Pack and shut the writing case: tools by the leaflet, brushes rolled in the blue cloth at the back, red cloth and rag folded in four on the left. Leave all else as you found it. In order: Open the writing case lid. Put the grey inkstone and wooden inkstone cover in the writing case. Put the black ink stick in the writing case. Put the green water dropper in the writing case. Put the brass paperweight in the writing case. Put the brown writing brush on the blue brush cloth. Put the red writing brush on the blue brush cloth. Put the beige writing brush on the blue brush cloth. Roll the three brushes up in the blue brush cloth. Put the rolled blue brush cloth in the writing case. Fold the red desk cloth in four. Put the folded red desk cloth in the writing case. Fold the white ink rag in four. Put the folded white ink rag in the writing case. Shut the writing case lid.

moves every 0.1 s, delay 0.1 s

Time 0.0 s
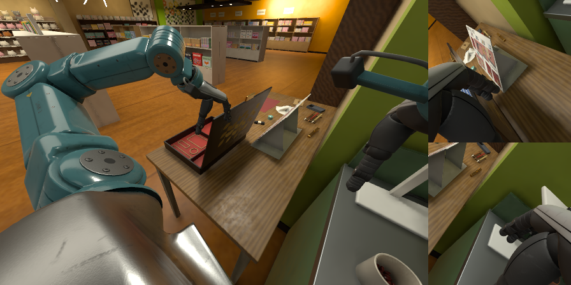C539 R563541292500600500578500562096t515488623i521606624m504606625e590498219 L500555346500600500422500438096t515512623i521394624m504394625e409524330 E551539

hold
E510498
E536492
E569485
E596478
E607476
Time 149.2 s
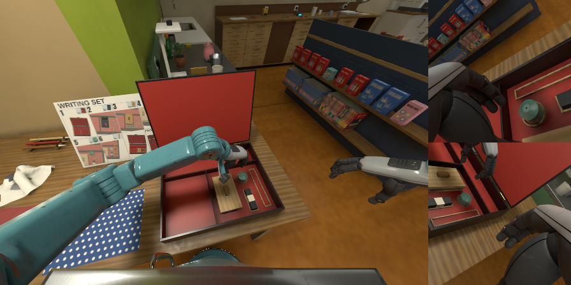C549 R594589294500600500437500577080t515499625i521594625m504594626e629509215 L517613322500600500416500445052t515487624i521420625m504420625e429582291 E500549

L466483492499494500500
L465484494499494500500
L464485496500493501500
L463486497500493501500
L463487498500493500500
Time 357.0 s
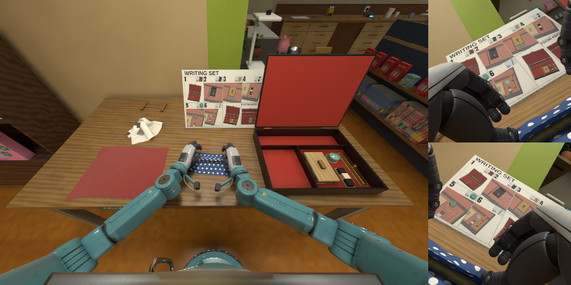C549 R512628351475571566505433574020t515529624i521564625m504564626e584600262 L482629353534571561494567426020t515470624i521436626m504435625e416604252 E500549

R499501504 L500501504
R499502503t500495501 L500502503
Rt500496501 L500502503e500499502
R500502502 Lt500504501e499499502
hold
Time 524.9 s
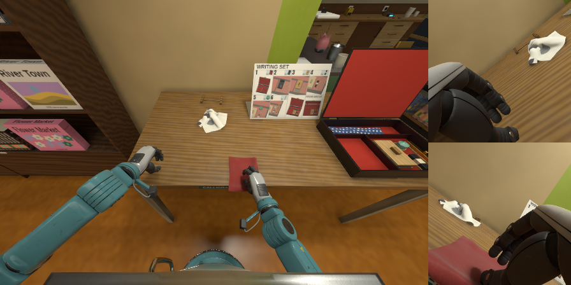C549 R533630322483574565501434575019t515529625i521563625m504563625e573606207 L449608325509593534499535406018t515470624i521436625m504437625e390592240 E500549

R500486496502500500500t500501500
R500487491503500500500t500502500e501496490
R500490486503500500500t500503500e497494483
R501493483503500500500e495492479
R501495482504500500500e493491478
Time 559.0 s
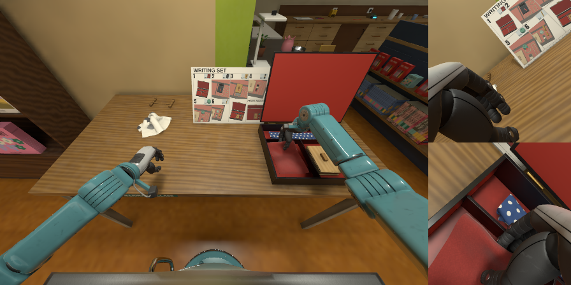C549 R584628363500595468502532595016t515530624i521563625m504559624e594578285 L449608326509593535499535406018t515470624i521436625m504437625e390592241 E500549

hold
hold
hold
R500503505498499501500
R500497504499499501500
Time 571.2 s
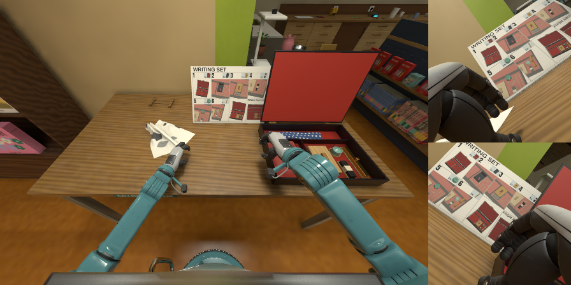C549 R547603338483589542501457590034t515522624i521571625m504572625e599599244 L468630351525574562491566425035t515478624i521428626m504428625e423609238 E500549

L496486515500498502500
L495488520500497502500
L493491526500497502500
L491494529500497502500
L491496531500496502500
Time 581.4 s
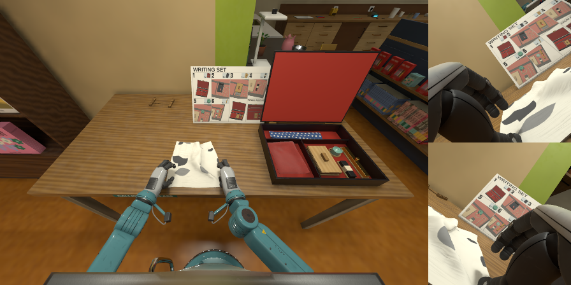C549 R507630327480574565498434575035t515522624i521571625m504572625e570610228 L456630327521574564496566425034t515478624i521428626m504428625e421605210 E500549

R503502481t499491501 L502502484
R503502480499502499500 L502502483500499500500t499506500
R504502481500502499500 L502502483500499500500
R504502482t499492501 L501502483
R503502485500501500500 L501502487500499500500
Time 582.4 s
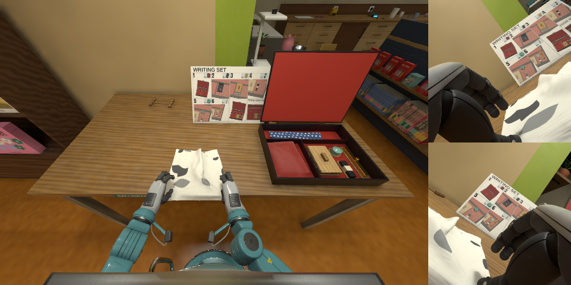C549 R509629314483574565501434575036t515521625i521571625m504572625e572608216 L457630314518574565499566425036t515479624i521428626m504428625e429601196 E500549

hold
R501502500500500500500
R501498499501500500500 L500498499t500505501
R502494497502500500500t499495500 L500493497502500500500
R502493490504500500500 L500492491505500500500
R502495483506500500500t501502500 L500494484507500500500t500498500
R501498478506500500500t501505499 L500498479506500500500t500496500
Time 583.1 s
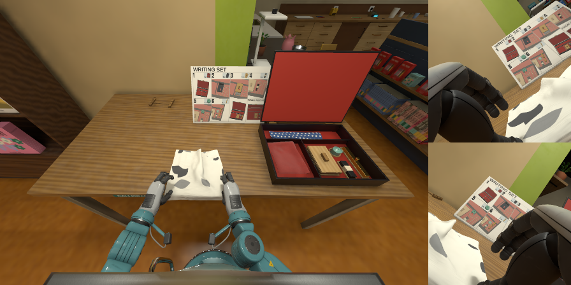C549 R509628312483572567501432573041t514516625i521571625m504572625e573607213 L457628312518572567499568427040t515483625i521428626m504428625e430600193 E500549

R500501477506500500500 L501500478506500500500t500495499
R500505477507501500500t501504500 L501504478508500500500
R500509479509501500500t500502500 L501509479510500500500
R501515484512500499500 L501515484511500500500
R501520490513500499500 L500519490512500500500
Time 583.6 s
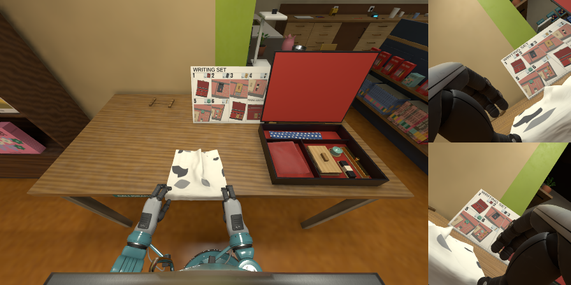C549 R509629300484563576502423564035t515521624i521571625m504572625e577605208 L457629301518562576499578437035t515478624i521428626m504428625e441593184 E500549

R500518495510500500500 L500518495510500500500e505507510
R499513498507500500500 L500513498507500499500
R499507499504500500500 L499507499504500499500
R500503500
hold
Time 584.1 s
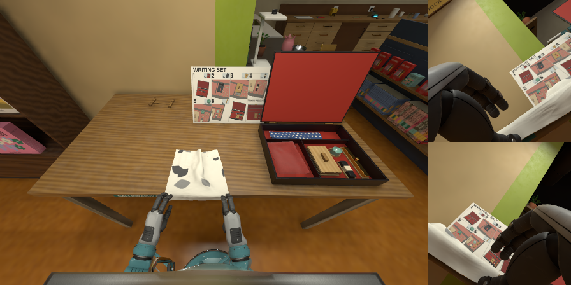C549 R509636298484549586501413550035t515522624i521571625m504572625e577607213 L457636298518549585500587450035t515478624i521428626m504428625e445596187 E500549

hold
R500504500503500500500 L501504500503501500500
R499507500506500500500 L501507500507501500500e496508509
R499510502510500500500 L500509502510500500500e494512515
R499510503512500500500 L499510503512500500500e492513520
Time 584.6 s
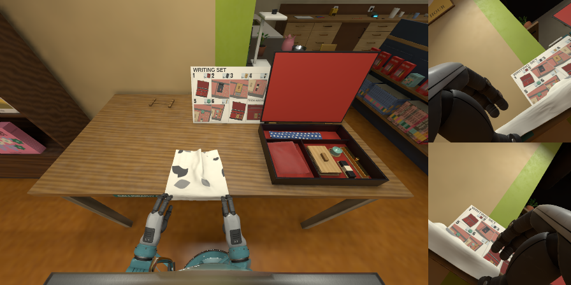C549 R509637298484545588501411546035t515522624i521571625m504572625e576607215 L457637298519545587500589454035t515478624i521428626m504428625e445597189 E500549

R499508506511500500500 L500508506511500500500e493513522
R499505509509500500500 L500505509508500500500e494511520
R499503511 L499503511505500500500e494509515
R499501512502500500500 L499501512e494506512
R500500510 L500500510501500500500e494504508
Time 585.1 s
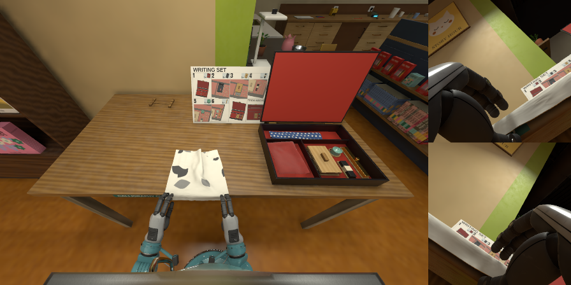C549 R509640301484529594501405530035t515522624i521571625m504572625e571610223 L457640302519530594500595470035t515478624i521428626m504428625e441603199 E500549

R500500507 L500500507e495503506
Le497501503
L500500501
hold
R500500500
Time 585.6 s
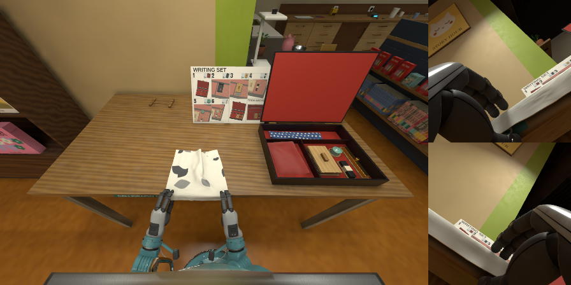C549 R509640305484529594501404529035t515522624i521571625m504572625e570610225 L457640305519529594500596471035t515478624i521428626m504428625e439604202 E500549

hold
R500498500 L500498500
R500495500 L500495500e495499497
R500493500 L500493500e492499496
R500492500 L500492500e492498495
R501491500 L500490500e493497495
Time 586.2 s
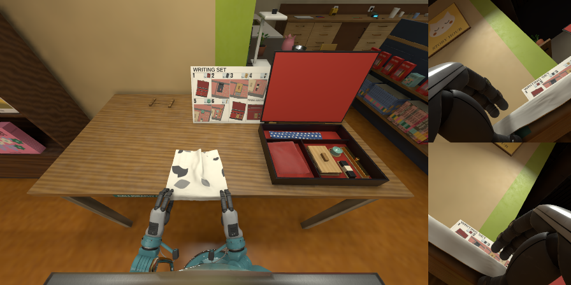C549 R509638305484529594501404530035t515522624i521571625m504572625e571610225 L457638305519529594500596471036t515480624i521428626m504428625e438604200 E500549

R501490500 L501490500e493497495
R500491499 L500491500e493497496
R500491499 L500491500e494498496
R500493500 L500493499t500498500e494498497
R500495500 L500495499e494499498
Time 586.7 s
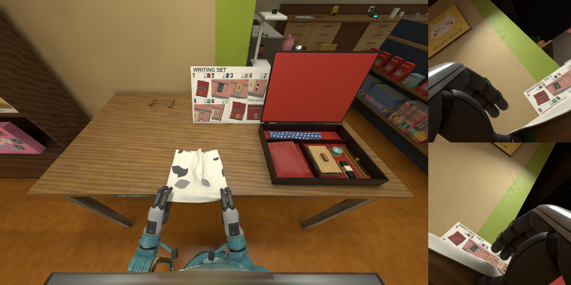C549 R509633304484529594501404530035t515522624i521571625m504572625e573609223 L457633305519529594500596471035t515479624i521428626m504428625e434602198 E500549

Lt500499500e496499499
Lt500501500
Lt500501500
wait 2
R500500497
R500500493
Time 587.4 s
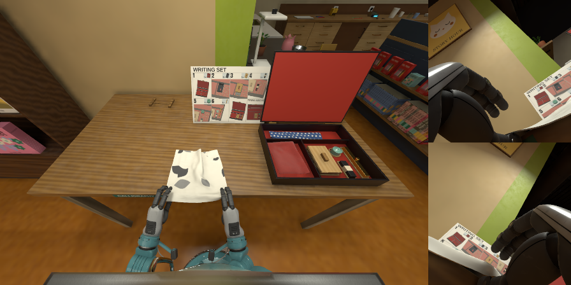C549 R509632304484529594501404529035t515522624i521571625m504572625e574609222 L457632305519529594500596471035t515478624i521428626m504428625e432602197 E500549

R500501491
R500501492
hold
R500500498
hold
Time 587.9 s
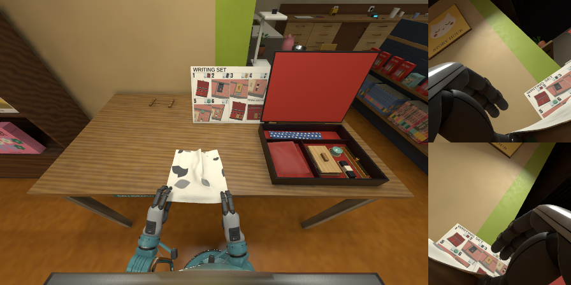C549 R509632301484529594501404530035t515522624i521571625m504572625e574609221 L457632305519529594500596471035t515478624i521428626m504428625e432602197 E500549

R500500500
hold
R500502504
R500503507
R500501508
R500499507
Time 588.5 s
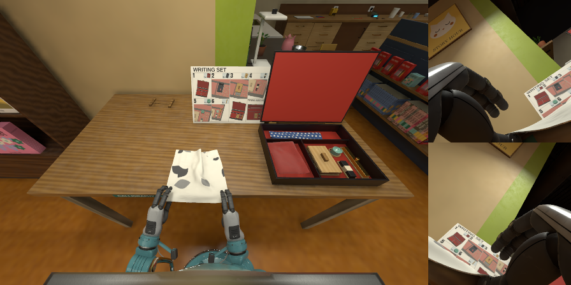C549 R509633303484529594501404529035t515522624i521571625m504572625e574609222 L457632305519529594500596471035t515478624i521428626m504428625e432602197 E500549

R500499505
hold
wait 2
Rt500504500i500496500m500496500 Lt500496500i500506500m500505500
Le496500501
Rt500504500i500495500m500496500 L500501500t500496500i500506500m500505500
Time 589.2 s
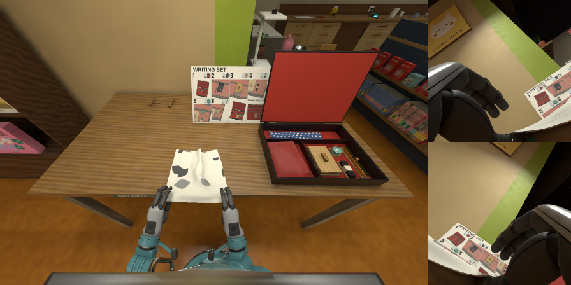C549 R509633304484529594501404529033t515522624i521571625m504571625e574609223 L457632305519529594500596471034t515478624i521429626m504429625e432602197 E500549

R500501500t500504500i500495500m500496500 Lt500496500i500506500m500505500
Rt500504500i500495500m500496500 Li500506500m500505500
R500500500t500504500i500495500m500496500 Lt500496500i500506500m500505500
Rt500504500i500495500m500496500 Lt500495500i500506500m500505500
Rt500504500i500495500m500496500 Lt500495500i500506500m500505500
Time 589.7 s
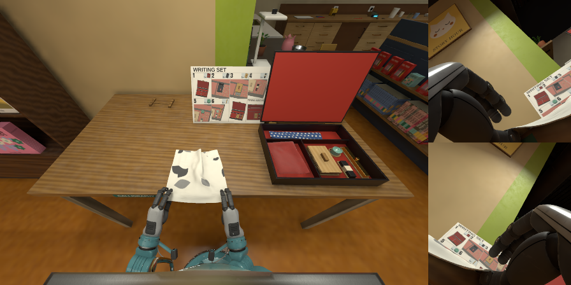C549 R509633304484529594501404529020t515529624i521563625m504564625e574609223 L457632305519529594500596471020t515474624i521439626m504437625e431602198 E500549

Rt500504500i500495500m500496500 Lt500494500i500506500m500505500
Rt500504500i500495500m500495500 Lt500493500i500507500m500505500
Rt500504500i500495500m500495500 Lt500492499i500507499m500505500
Rt500504500i500495500m500495500 Lt500491499i500507498m500505500
Rt500505500i500494500m500495500 Lt500490499m500505500
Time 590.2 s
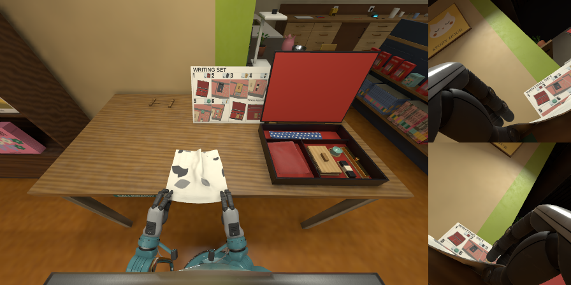C549 R509633304484529594501404529007t516534624i521555626m504557625e574609223 L457633305519529594500595470009t515470625i521449626m504445625e431602198 E500549

Rt500505500i500494499m500495500 Lm500505500
Rt500505500i500494499m500495500 Lt500490499m500505500
Rt499506500m500495500 Lt500489499m500504500
Rt500508500m500495500 Lt500488498
Rt500506498m500499499 Lt500487498
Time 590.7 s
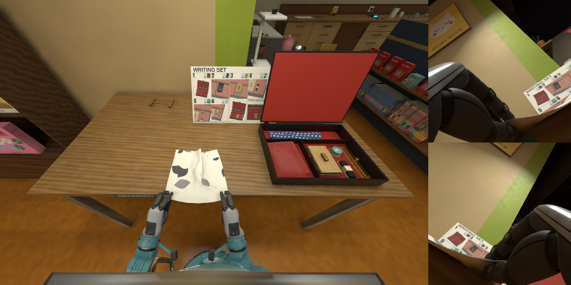C549 R509633304484529594501404529000t515537626i521550626m504551626e574609223 L457633304519530594500595470000t515467626i521453624m504452626e431602197 E500549

Rt501512496i499492497m500497498 Lt500489497i499500500m500502499
Rt501516494i498489496m500495497 Lt501487496i499504499m500504498
Rt502518494m500494498 Lt501487496
Ri499490496 Lt501489496i500505498m501503498
hold
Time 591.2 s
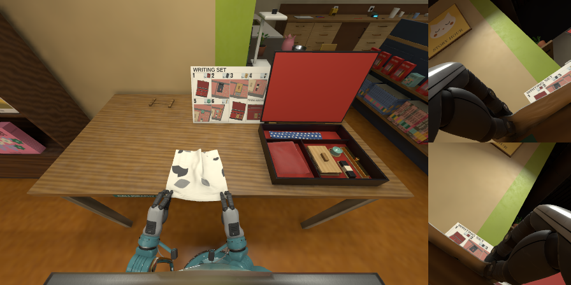C549 R509633304484529594501404529000t514538626i520549625m504549626e574609223 L457632305519529594500596471000t515462626i521449626m503452626e431602198 E500549

Le495500501
R500501499 L500501499
Le493500502
R500501499t501517494 L500502499
Le494500502
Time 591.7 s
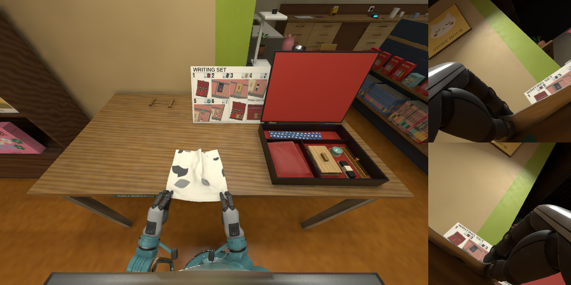C549 R509633304484529594501404529000t515538626i523549625m503549626e574609223 L457632305519529594500596471000t515462625i522450625m504452626e429602198 E500549

R500501499 L500501499
Le493500502
R500501500t501513496i498492497m501497498
L500500500
Rt501514496
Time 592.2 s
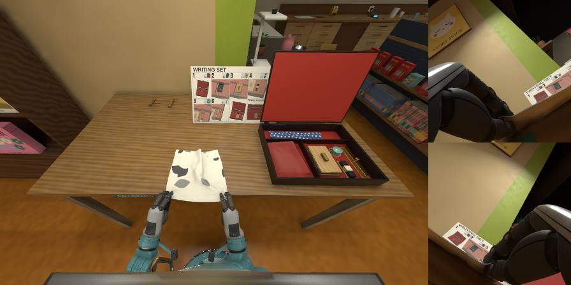C549 R509634304484529594501404530000t515538626i523549625m504549626e573609223 L457633305519529594500596471000t515462625i522450625m504452626e427602199 E500549

hold
hold
Rt501512496i498493497
Rt501510497i498494498m500497499
hold
Ri499494498
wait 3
R500494505496500500500 L500495504496500500500e494497498
R501487510492500500500 L500488510492500500500e492495494
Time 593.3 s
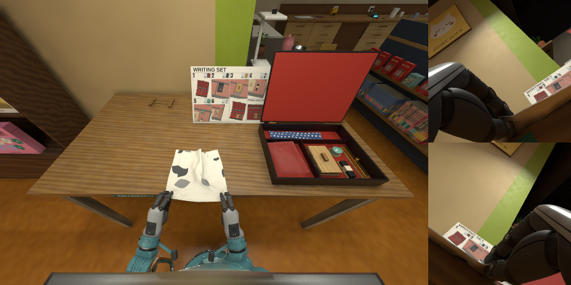C549 R509633304484530594501405530000t514538626i521549625m504549626e573609223 L457633305519529594500595470000t515462625i522450625m504452626e427602199 E500549

R501480517489500500500t501512496 L499483514488500500500e493495492
R500479518487500500500i499493497m500497498 L499480518486500500500e499496491
R500475518486500500500t501511497i499494498 L500475519485500500500e508497492
R500473518484500500500m500498499 L501473519485500501500
R501472520484500500500t501512497 L501472519485500501500
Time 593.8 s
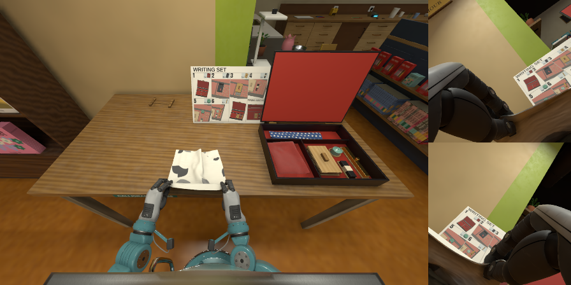C549 R509623312484551585501414551000t514538626i521550625m503549626e576608218 L457623313519550584500586449000t515462625i522449625m504452626e426600196 E500549

R501471520485500500500e484503499 L501472520484500500500
R501471521486500501500t501511497e496505522 L501473520484500500500e536511516
R500473522485499500500e504506540 L501474521485500500500e528513527
R499476521485499500500m501497498e500505546 L500475522485500500500e516515537
R499476521485499500500e497502550 L500475522485500500500e504516547
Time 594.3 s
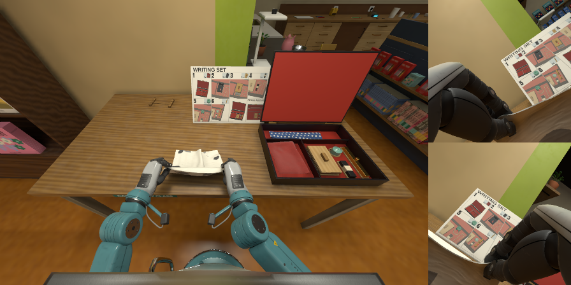C549 R509609323484571568502431573000t514538626i521550626m503549626e571610223 L457609323519572567499569427000t515462625i522449626m504452626e441604202 E500549

R499476522485500500500e498498558 L500475522485500501500e493515555
R500476523485500500500e500492564 L500476522485500501500e484511562
R500476523485500500500e500486565 L500477523486500500500e478506568
R500476523486499500500e500480563 L500477523486500500500e475498571
R500477524486499500500t501511496i499492497e500474560 L500478524486500500500e474490572
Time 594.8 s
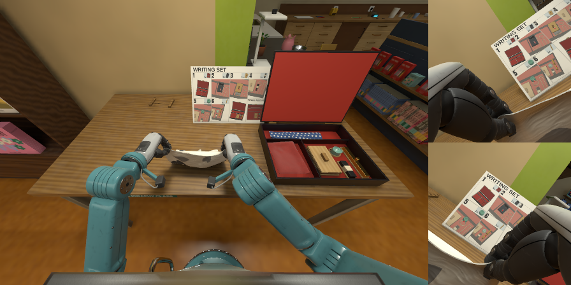C549 R509597334483587547502453588000t514539626i521550626m504549626e570607253 L457597335518587547499548412000t515461625i522449626m504452626e437611232 E500549

R500478526487500500500e500470556 L500478525486500500500e474482569
R500478526487500500500t501510497i499493498e501466551 L500479525487500500500e475475565
R500479526488500500500e502464546 L500479526488500501500e479471558
R501480527488500500500e503462541 L499479527488500501500e491470552
R501481527488500500500e503461536 L500480527489500500500e501470546
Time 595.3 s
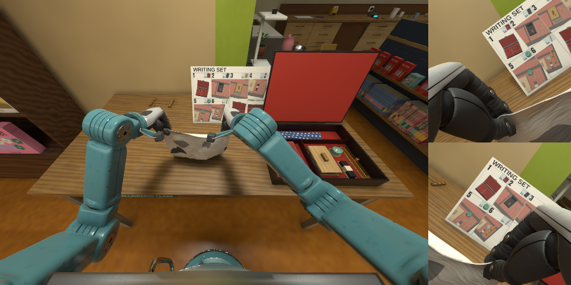C549 R509586347483595525501474597000t514538626i521549625m504549626e571591282 L457586347517595525499525403000t515461625i522449626m504452626e425601267 E500549

R501483526489500501500t501511497e502463529 L501484526490501499500e500471538
R500487524491500501500t501512496i499492497e500468523 L500487524491501500500e496472531
R500491520493500500500t501511497i499493498e499475516 L499490520493500500500e498476524
R500493515495500500500e498482511 L500493515495500500500
R500496508e499490506 L501496508
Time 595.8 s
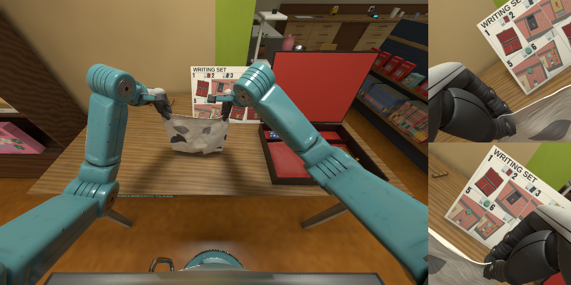C549 R510579358483598508501492600000t514539625i521550626m504549626e571573296 L457579359518598508498508400000t515461625i522449626m504452626e424586286 E500549

Rt501510497 L500499503499500500500
L500500500
hold
L500500500501500500500
hold
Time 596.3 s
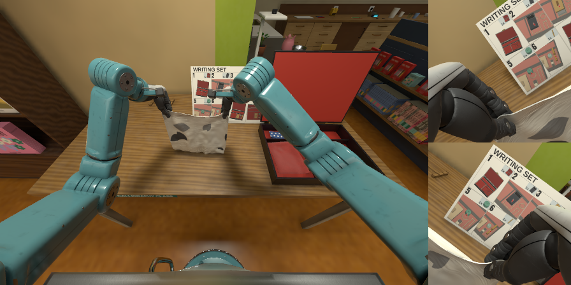C549 R510578360483598507501493600000t514539625i521551626m504550626e571570298 L458578360518598506498507400000t515461625i522449626m504452626e424584288 E500549

hold
hold
R500493504499500500500e502490505 L500493503499500500500
R500486507e503480509 L500485507
R501481509499500500500e500479509 L500481509499500500500
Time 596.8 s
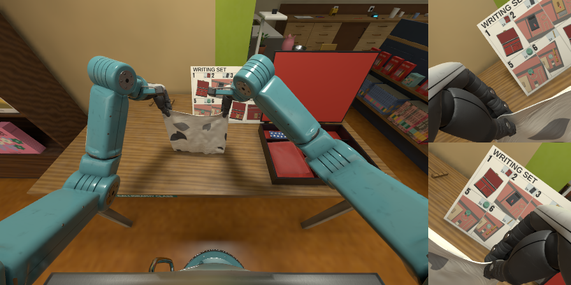C549 R510576361483598507501493600000t514539625i521551626m504550626e571569299 L458576361518598506498506400000t515461625i522449626m504452626e425583289 E500549

R501483508499500500500e497485507 L500483507499500500500e498483511
R500489505 L500490504e496489507
L499497502
hold
hold
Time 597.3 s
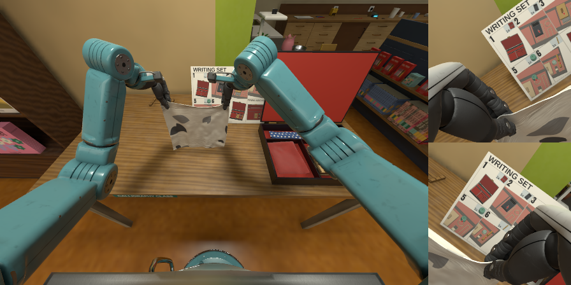C549 R510571363483598506501494600000t514539625i521551626m504550626e571562301 L458571364517598505498505400000t515461625i522449626m504452626e424577294 E500549

hold
L500500500
hold
hold
hold
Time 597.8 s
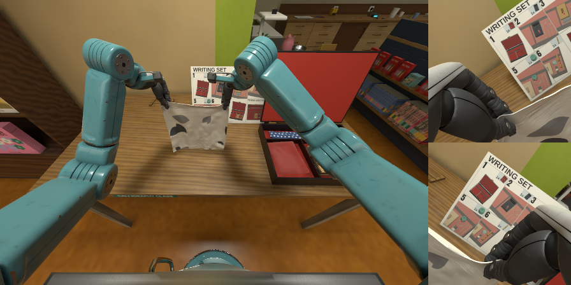C549 R510571363483598506501494600000t514539625i521551626m504550626e571562301 L457571364517598505498506400000t515461625i522449626m504452626e424577294 E500549

hold
hold
hold
hold
hold
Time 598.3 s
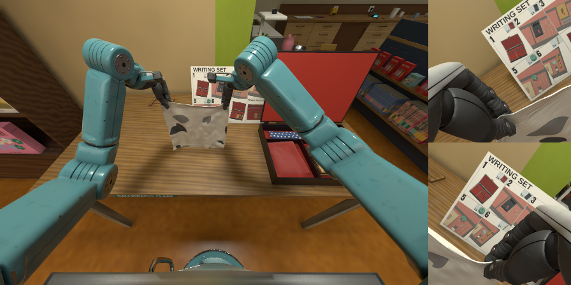C549 R510571363483598506501494600000t514539625i521551626m504550626e571562301 L458571364517598505498506400000t515461625i522449626m504452626e424577294 E500549

hold
hold
hold
R500505499 L500505499
R500511498501500500500 L500511498502500500500
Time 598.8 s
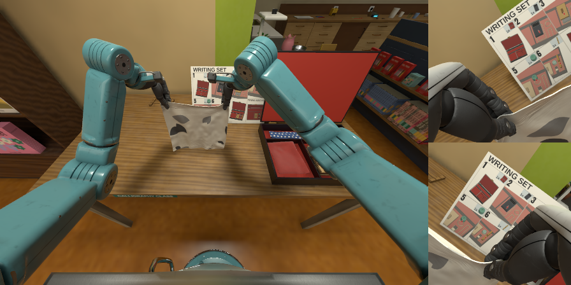C549 R510571363483598506501494600000t514539625i521551626m504550626e571562301 L458571364518598505498506400000t515461625i522449626m504452626e424577294 E500549

R500515495503500500500 L500515496504500500500
R500515491505500500500 L500516491505500500500
R500513485507500500500 L500513485506500500500
R500510480507500500500 L500510480507500500500
R499509477507500500500 L500509477507500500500
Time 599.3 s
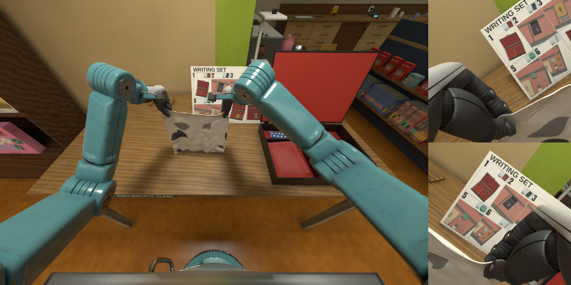C549 R510578359483597514501486599000t514539625i521551626m504550626e574569298 L458578359518597514499514401000t515461625i522449626m504452626e422585287 E500549

R500509477507500500500 L499510477507500500500
R500511478507500500500 L500511478507500500500
R500512479507500500500 L500512479507500500500
R499513479507500500500 L500513479507500500500
R500513480507500500500e510512488 L500513480507500500500
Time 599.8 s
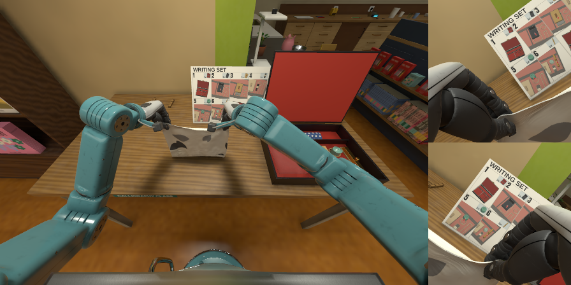C549 R510583347483595527502473596000t514539625i521550626m504550626e579578291 L457583348517595527499527404000t515461625i522449626m504452626e418595273 E500549

R500514481507500499500e510511487 L500514480507500500500
R500516481507500499500e509512486 L500516481507500500500
R499516481507500500500 L500516481507500499500
R500517482507500500500 L500517482507500499500
R500517483508500500500 L500517483507500500500
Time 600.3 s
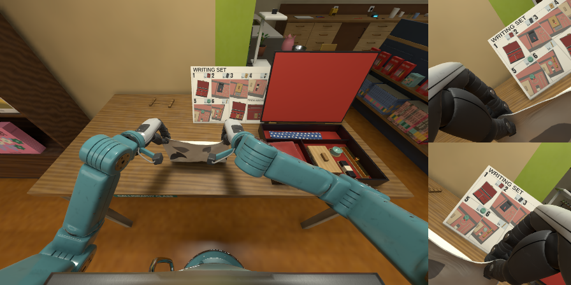C549 R509591338483590540501460592000t514539625i521550626m504550626e584584284 L457591338518590539499540408000t515461625i522449626m504452626e414603254 E500549

R500518483508500500500 L500518483507500500500
R499518483507500500500 L500518484508500500500
R500519484507500500500 L500519485508500500500
R500519485507500500500 L500519485507500500500
R500519486507500500500e506508485 L500519485507500500500
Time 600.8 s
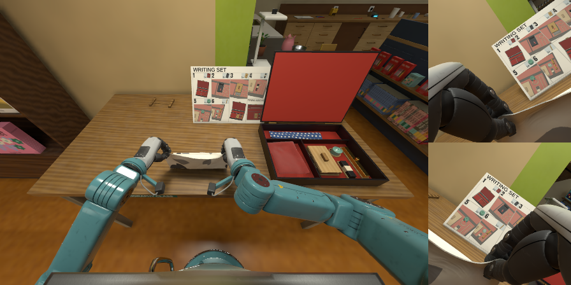C549 R510600329483584552501448585000t514539626i521550626m504550626e588591274 L457600330518584551499552415000t515461625i522449626m504452626e412606232 E500549

R499518487506500500500e505506487 L500518486506500500500
R500517488505500500500e504506488 L500517489505500500500
R500514491504500500500 L500514492505500500500
R500511494503500500500 L500511494
R500505497502500500500 L500505496502500500500
